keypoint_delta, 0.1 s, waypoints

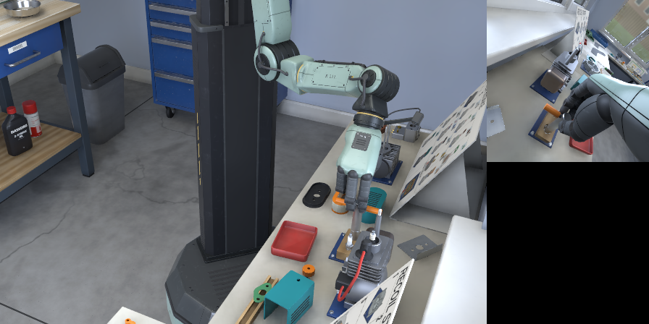R 263 758 1043, 0 100 0, -44 0 -90, 12, tips 20 41 148, 31 72 150, 8 73 150, -13 49 75. Camera 887, 0 53 85, 100 0 0

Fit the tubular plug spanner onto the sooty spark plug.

R499487500495499489506499511t501511497i499495498m500494498r500501496
